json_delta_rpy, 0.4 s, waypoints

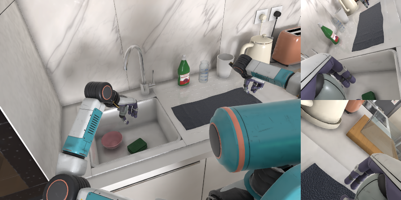R 625 -447 956, 0 2 -100, 1 -100 -2, 20, tips 15 31 121, 24 66 123, 6 65 122, -9 31 78, -18 32 69. L 545 229 1069, 0 0 -100, -58 81 0, 33, tips 15 -24 122, 21 -71 123, 5 -71 122, -13 -72 119, -27 -74 108. Camera -125 307 1653, 77 -20 -60, -31 -95 -9

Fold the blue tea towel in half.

{"right": {"position": {"x": -6.1, "y": 1.5, "z": -25.2}, "rotation": {"roll": -0.1, "pitch": -0.1, "yaw": -0.5}, "grip": 0.27, "thumb": {"thumb_x": 0.0, "thumb_y": -3.1, "thumb_z": 0.8}, "index": {"index_x": 0.1, "index_y": 1.7, "index_z": 0.1}, "middle": {"middle_x": 0.0, "middle_y": 1.9, "middle_z": 0.4}, "ring": {"ring_x": -0.1, "ring_y": 0.2, "ring_z": 0.7}, "little": {"little_x": 0.0, "little_y": 0.2, "little_z": 1.4}}, "left": {"position": {"x": 0.0, "y": 0.0, "z": -0.1}, "thumb": {"thumb_x": 0.5, "thumb_y": -0.5, "thumb_z": -0.6}, "index": {"index_x": 0.0, "index_y": -0.7, "index_z": -0.8}, "little": {"little_x": 0.0, "little_y": -0.1, "little_z": 0.4}}}
